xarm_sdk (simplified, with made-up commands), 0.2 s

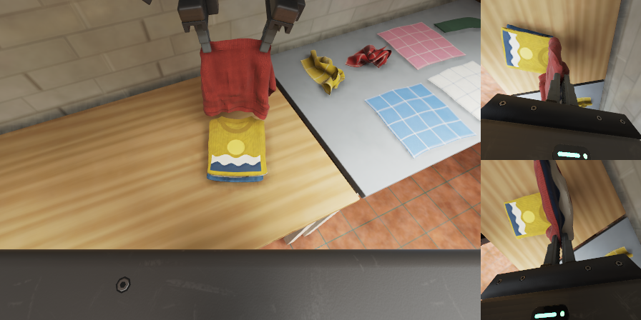R 623 -58 306, 7 24 -97, 100 1 8, 6. L 621 80 306, 8 -10 -99, 100 2 8, 5. Base. Head 0 60. Camera 117 0 638, 50 0 -87, 0 -100 0
right.set_servo_cartesian([623.4, -58.3, 306.2, 175.2, -14.0, 92.0])
right.set_gripper_position(49)
left.set_servo_cartesian([621.5, 80.2, 306.2, 175.4, 6.0, 90.5])
left.set_gripper_position(42)
base.move(0.0, 0.0, 0.0)
head.move(0.0, 60.3)

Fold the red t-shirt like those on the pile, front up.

right.set_servo_cartesian([635.5, -58.3, 297.0, 174.2, -13.8, 92.3])
right.set_gripper_position(46)
left.set_servo_cartesian([633.5, 80.2, 296.0, 174.4, 6.0, 90.4])
left.set_gripper_position(35)
head.move(-0.2, 60.2)
